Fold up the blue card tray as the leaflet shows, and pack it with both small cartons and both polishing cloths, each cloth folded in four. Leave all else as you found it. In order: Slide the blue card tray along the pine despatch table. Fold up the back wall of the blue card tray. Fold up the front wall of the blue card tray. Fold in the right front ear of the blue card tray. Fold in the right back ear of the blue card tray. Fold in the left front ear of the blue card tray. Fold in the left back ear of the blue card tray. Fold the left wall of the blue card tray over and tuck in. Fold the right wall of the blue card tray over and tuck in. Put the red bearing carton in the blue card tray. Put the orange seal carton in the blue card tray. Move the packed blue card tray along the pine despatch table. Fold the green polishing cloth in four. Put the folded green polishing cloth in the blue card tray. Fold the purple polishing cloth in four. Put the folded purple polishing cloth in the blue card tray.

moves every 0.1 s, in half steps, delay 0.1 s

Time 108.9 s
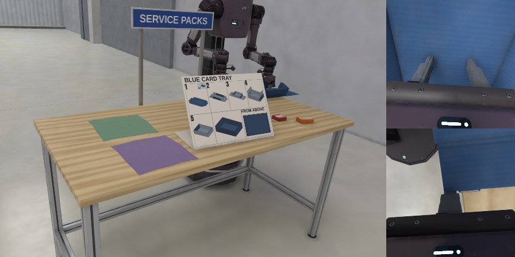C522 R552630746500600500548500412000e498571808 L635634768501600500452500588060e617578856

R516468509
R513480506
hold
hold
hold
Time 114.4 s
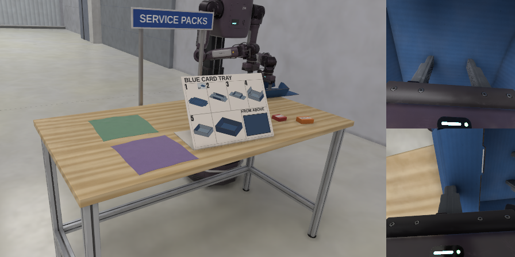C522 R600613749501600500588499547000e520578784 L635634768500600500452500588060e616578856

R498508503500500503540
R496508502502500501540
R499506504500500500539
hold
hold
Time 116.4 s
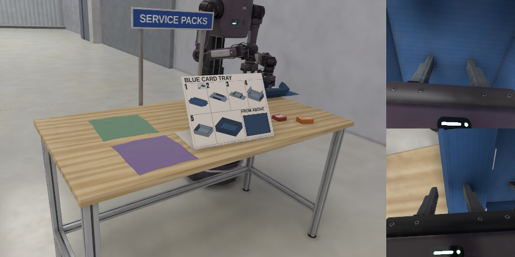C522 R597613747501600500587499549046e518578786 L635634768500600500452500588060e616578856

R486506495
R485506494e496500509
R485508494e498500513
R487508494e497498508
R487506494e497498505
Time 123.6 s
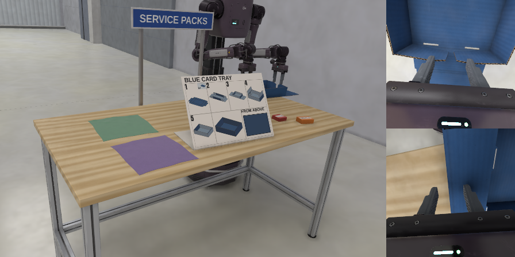C522 R593614745501600500587499549046e517578790 L657617779501600500452501588057e612578856

L498516503502500501503
L498516503502500501503
L498516503502500501503
L498516503502500501503
L498516503500500503503
L498516503500500503503
L496516502502500501503
L496516502502500501503
L498516503502500501503
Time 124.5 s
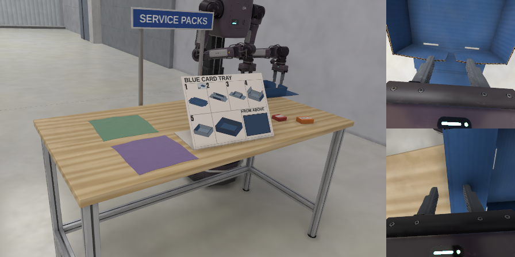C522 R593614745501600500587499549046e517578790 L657617779501600499452501588058e611578856

L498516503502500501493
hold
R499502502 L498514503502500501489
R500504503
R505504503
R507502505 L497504500
R507502505 L497502500
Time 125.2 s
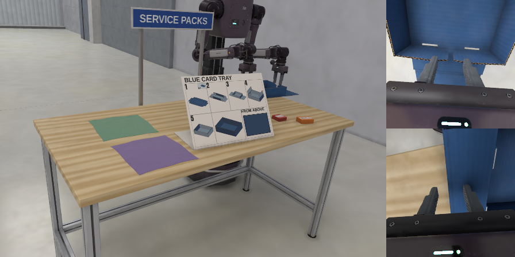C522 R594614746500600500587500549046e517578789 L657618779500600500452500588046e612578856

R508504506500502500500
R510506507
R511506508
R510508507
R507512505
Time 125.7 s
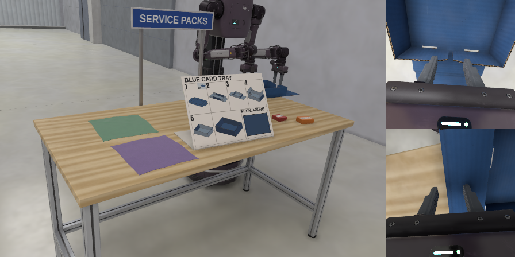C522 R596615746500600500588500548045e518578788 L657618779500600500452500588047e612578856

R503514502
R502514504
R500516503
R499518502
R499518502
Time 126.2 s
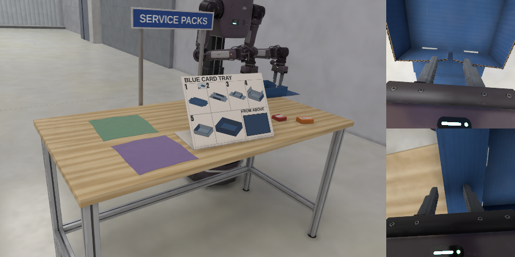C522 R597618747500600500588500548045e519578789 L657618779500600500452500588047e612578856

R499518502
R498520503
R498516503
hold
hold
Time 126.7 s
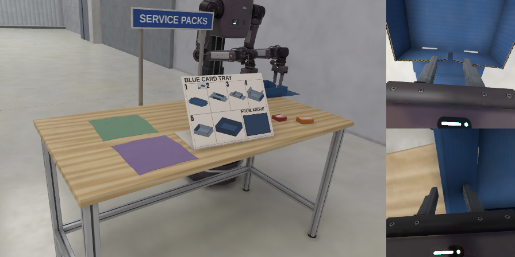C522 R598622747501600500588499548046e519578790 L657618779500600500452500588047e612578856

R497510500499500502494
R499514502499500502489
R499516502
R499516504
R498518503
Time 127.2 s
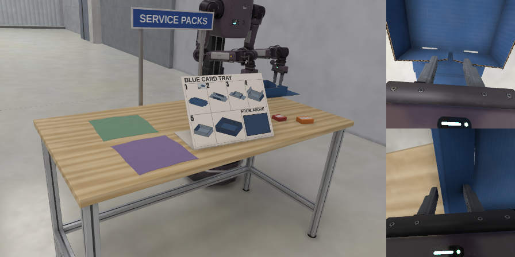C522 R598623747501600500588499548041e519578790 L657618779500600500452500588047e612578856

R496518502
R496520502
R497520500
R496518502
R496516502502500501493
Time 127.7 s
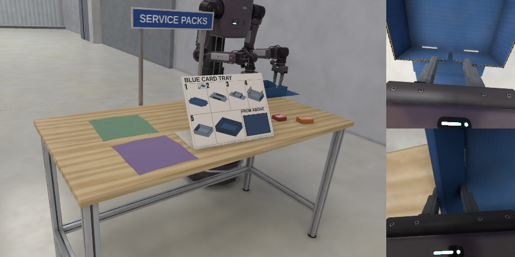C522 R598628747501600500588500548036e519578790 L657618779500600500452500588047e612578856

R494514501
R492510497499502502487
R490506497
R492504497500500500490
R491504496500500500490
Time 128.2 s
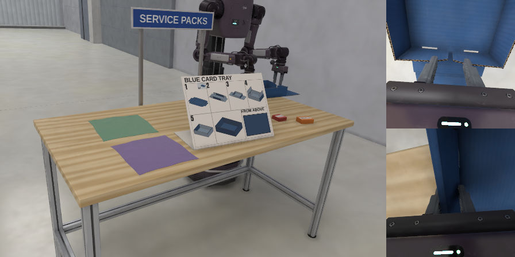C522 R598630747500600500588500548027e518578791 L657618779500600500452500588047e611578856

R490506497499500502490
R490508497498502503490
R490508497497502505490
R490510497498502506490
hold
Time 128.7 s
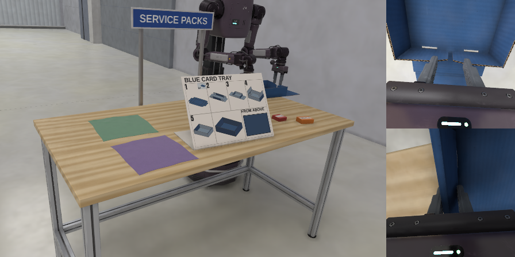C522 R597630746502600501588497548022e519578793 L657618779500600500452500588046e612578856

R490510497
hold
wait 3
R490508497
R491504499
R493504500499500502500
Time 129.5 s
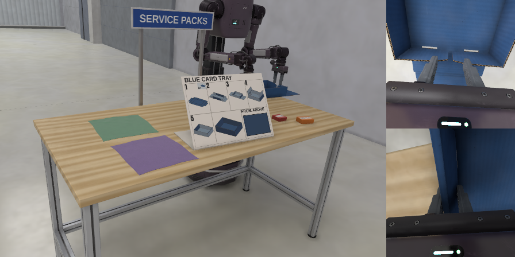C522 R597630746502600501588497548022e519578793 L657618779500600500452500588046e612578856

R496502502501500498500
R499500502502500497490
R499500502503500495490
R499500502502500497491
R499500502500500500491
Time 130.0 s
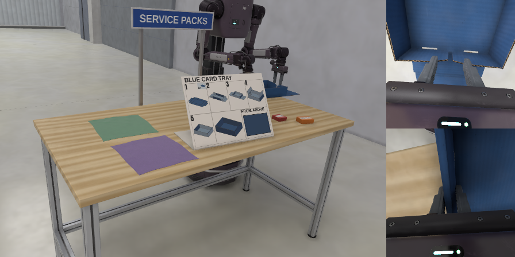C522 R597629746506600504587493548017e520577797 L656618779500600500452500588046e611578856

R499502502499500502492
R499502502499500502492
R499500502500500500492
hold
hold
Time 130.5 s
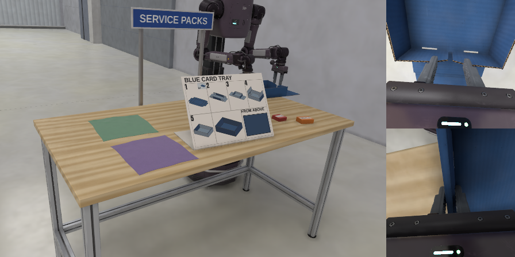C522 R597629746507600504587492548015e520577797 L656618779500600500452500588046e611578856

hold
R499502502497500505500
R496502499496500509500
R496502499496500509500
R494502498494500508500
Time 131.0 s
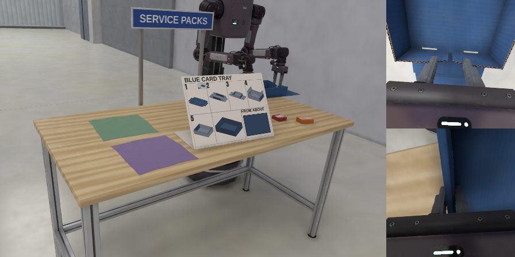C522 R597629746504600502588495548014e519578795 L657618779500600500452500588047e611578856

hold
R494502501498502503494
R496502502498500503494
R497504500498500503494
R497502500499500502494
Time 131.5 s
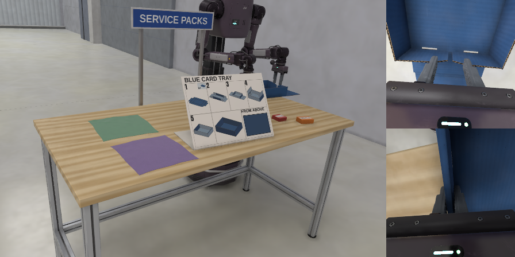C522 R596629746501600500588499548011e518578792 L657618779500600500452500588046e611578856

hold
R498502499500500500495
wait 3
R499502502500500500504
hold
R499504502
R499508502
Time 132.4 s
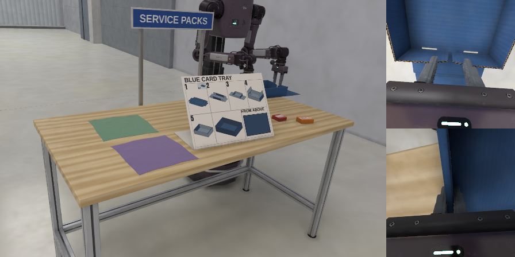C522 R596629746500600500588500548009e518578791 L657618779500600500452500588047e611578856

R499510502
R499514502
R499516502
R497520500
hold
R497522500
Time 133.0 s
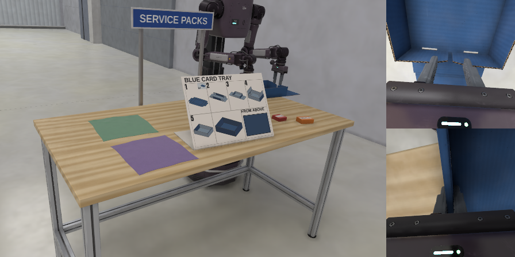C522 R596630746500600500588500548009e518578791 L656618779500600500452500588047e612578856

R499524502
hold
hold
R497518500501500498490
R497508500
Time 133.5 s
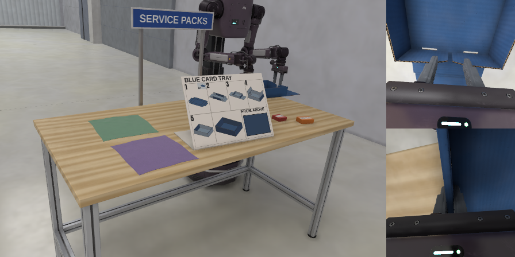C522 R596630746500600499588500548009e518578791 L656618779500600500452500588046e612578856

R497502500
R497498500502500501514
R497496500502500501511
hold
hold
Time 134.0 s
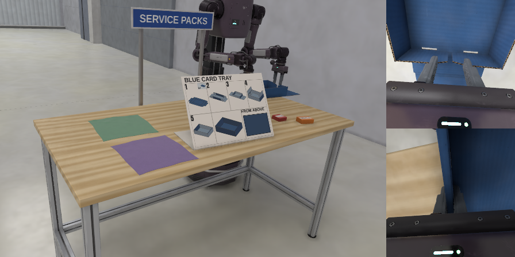C522 R596630746500600500588500548009e518578791 L657618779500600500452500588046e612578856

hold
hold
R500500503500500500508
R502500504
R505498503
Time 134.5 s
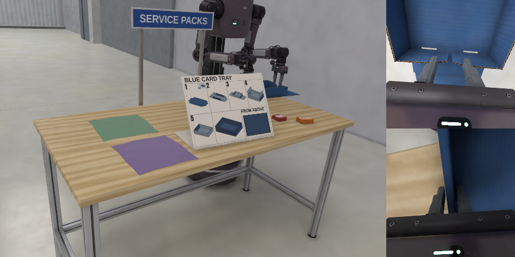C522 R596630746500600500588500548020e518578791 L657618779500600500452500588047e611578856

R503492502
R500488503
R499486502
R499486502
R499490502
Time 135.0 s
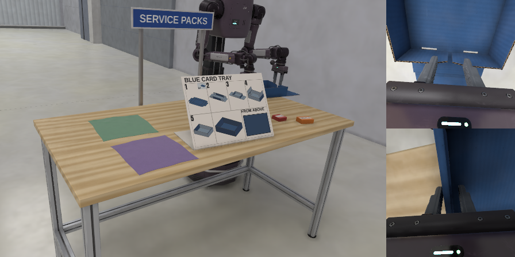C522 R597628747500600500588500548028e518578791 L657618779500600500452500588047e611578856

hold
hold
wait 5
R498476499
R500452497500498500500
R501444496
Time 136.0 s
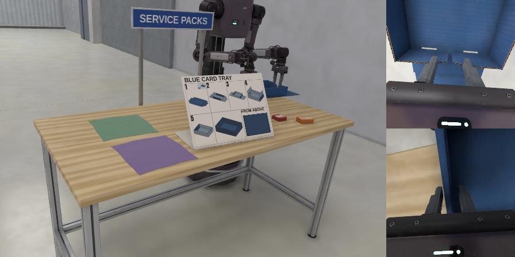C522 R597623746500600500588500548028e519578790 L657618779500600500452500588047e611578856

R501450496500498500472
R500468497
hold
R499498502
R499498502
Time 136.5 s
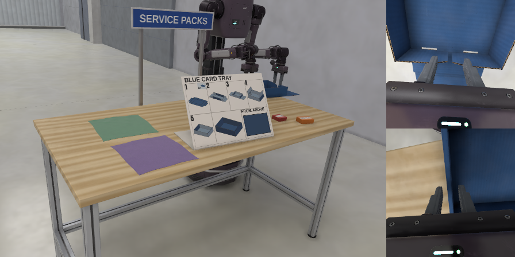C522 R597614745500600500587500549023e520578789 L657618779500600500452500588047e611578856

R500502500
R498506499
R497508500
R499508502
R499504502
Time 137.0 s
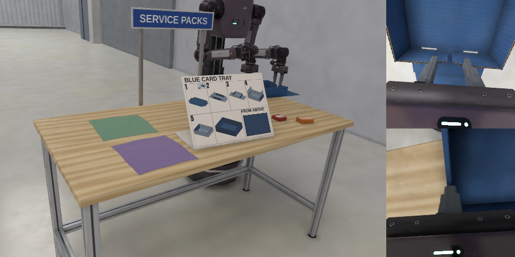C522 R597615745500600500587500549000e520578789 L657618779500600500452500588047e611578856

hold
hold
R499502502
R499504502
R499506502
R499506502
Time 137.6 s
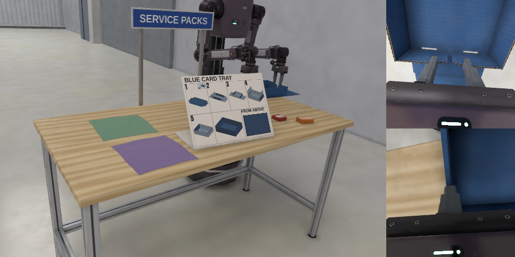C522 R597616745500600500587500549000e520578790 L657618779500600500452500588047e611578856

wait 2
R499508502
hold
R497510500
R497512500
hold
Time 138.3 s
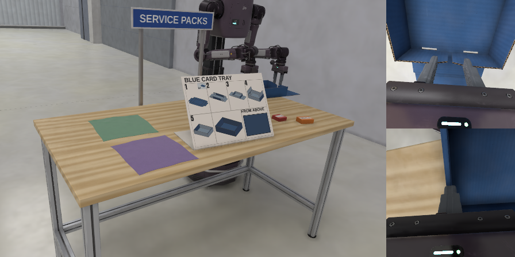C522 R597617745500600500587500549000e520578790 L657618779500600500452500588047e612578856

hold
R497516500
R497518500
R497522500
R497524500
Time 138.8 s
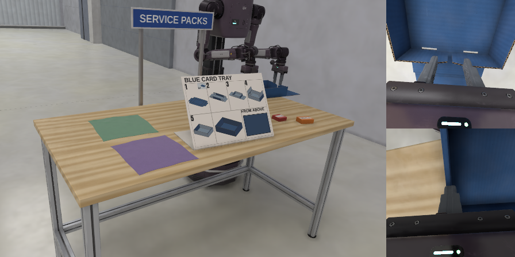C522 R598617745500600500587500549000e520578790 L657618779500600500452500588046e612578856

hold
hold
hold
hold
R496504502500502500500
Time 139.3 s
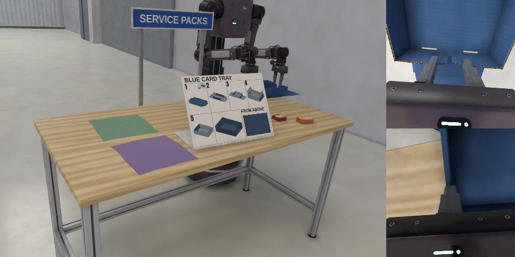C522 R598617745500600500587500549000e521578790 L657618779500600500452500588046e612578856

R495490504500506500514
R500486510500518500509
R507490515500530500516
R510494514500534500500
R510498514500536500524
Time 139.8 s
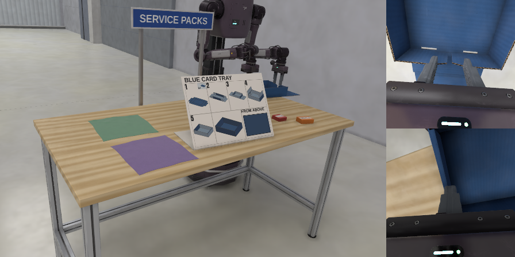C522 R598615747500600500594500534003e520578789 L657619779500600500452500588047e611578856

R511498515500536500500
R512498514500536500524
R511498513500536500500
R510498514500536500509
R510500514500534500500
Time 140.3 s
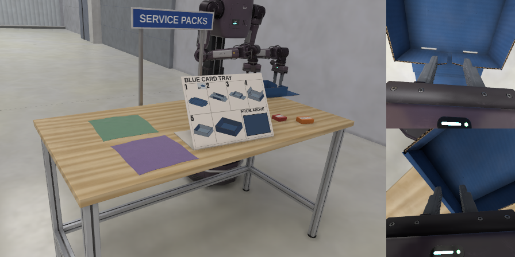C522 R602614751500600500600500496040e521578785 L657618779500600500452500588047e611578856

R510500514500534500504
R511506513500536500500
R511514513500536500503
R509516511500534500500
R509516511498536499503
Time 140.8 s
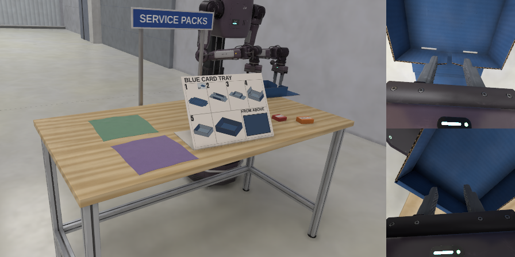C522 R605617754499600500594501466047e522578783 L657618779500600500452500588047e611578856

R511516513498536499500
R509518511500534500504
R509518511501534498500
R511516513501536498503
R511516513500536500500
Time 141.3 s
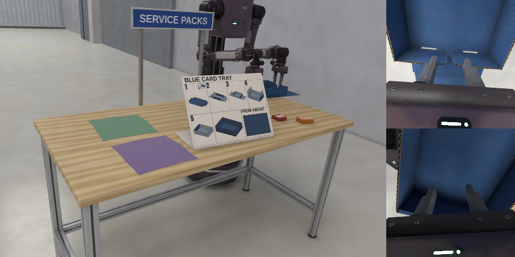C522 R609622757500600500574500433057e524578782 L657618779500600500452500588047e611578856

R509516511500536500503
R509516511500534500500
R507520510500532500500
R505534506500524500500
R499546504500514500500
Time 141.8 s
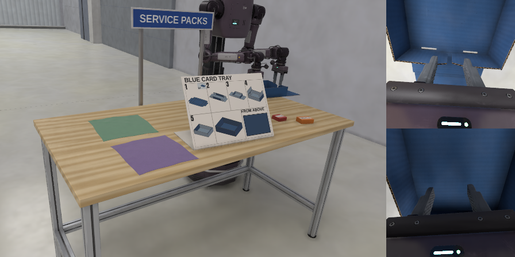C522 R611627760500600500552500414060e526578782 L657618779500600500452500588047e611578856

R499536502
R499520502
R497512500
R497516500
R497520500
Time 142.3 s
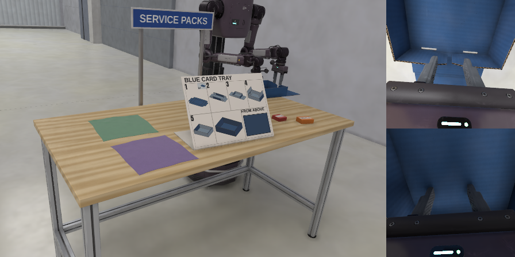C522 R611634760500600500548500412059e527578785 L656618779500600500452500588046e612578856

R497524500
R497526500
hold
hold
L503488502
L505476503500500500460
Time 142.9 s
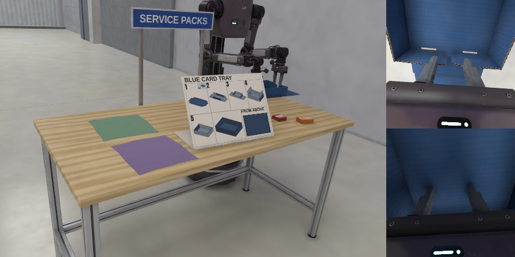C522 R611634760500600500548500412059e528578785 L656618779500600500452500588046e612578856

L509472504500500500460
L512478504500500500460
L509488501e506502499
L504496501e506502502
L503500500500500500463e502500501
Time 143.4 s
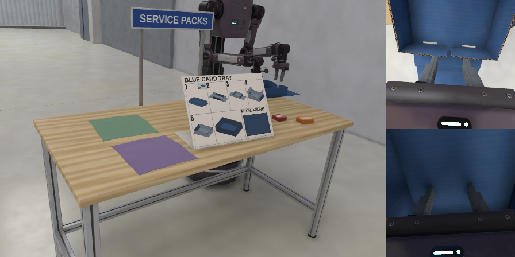C522 R611634760500600500548500412059e528578785 L658613781500600500452500588037e612578855

hold
L500500500
hold
hold
hold
